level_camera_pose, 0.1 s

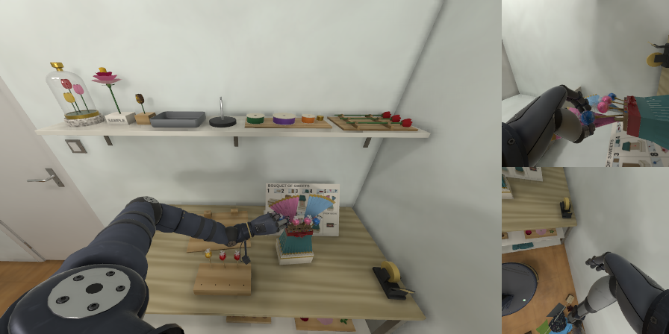R 472 402 -71, -32 91 -28, 69 42 59, 96, tips 15 -12 123, 21 106 124, 4 106 125, -13 107 122, -28 104 102. L 130 558 481, 69 26 68, -67 60 45, 26, tips 15 -26 124, 24 -65 125, 6 -68 125, -10 -43 56, -22 -42 51. Base. Head 34 32. Camera 845, 0 52 85, 100 0 0
R618601232468591472569542559096t500500500i500500500m500500500r500500500l500500500 L533639370569526568433560545026t500500500i500500500m500500500r500500500l500500500 B500500500 E500500

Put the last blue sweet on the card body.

L534642370569526568433560545011t502480494i499509497m500509497 E499500
